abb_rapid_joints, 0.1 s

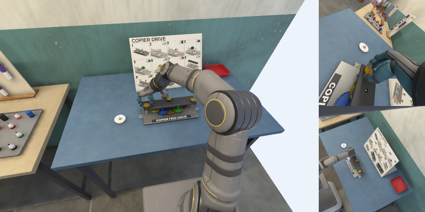R joints 23 24 34 92 25 54 -79, 503 131 75, 0 -1 -100, 30 95 -1, 19, tips 12 23 104, 20 56 105, 6 55 105. Torso joints 441. Base. Head -9 47. Camera 19 146 573, 68 -11 -73, -16 -99 0
MoveAbsJ [23.3,24.2,33.8,92.1,24.9,54.2,-78.9], vmax, fine, tool0;
g_MoveTo 19.4;
Set_thumb [12.3,23.2,104.4];
Set_index [20.4,55.6,105.3];
Set_middle [5.6,54.8,105.4];
Set_torso [441.0];
Set_base [0.0,0.0,0.0];
Set_head [-9.2,46.6];

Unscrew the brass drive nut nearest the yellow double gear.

MoveAbsJ [18.4,41.3,36.9,68.8,13.6,81.6,-100.3], vmax, fine, tool0;
g_MoveTo 4.6;
Set_thumb [13.7,42.0,98.3];
Set_index [18.9,46.1,102.5];
Set_middle [5.3,46.4,102.1];
Set_base [-0.1,0.1,0.0];
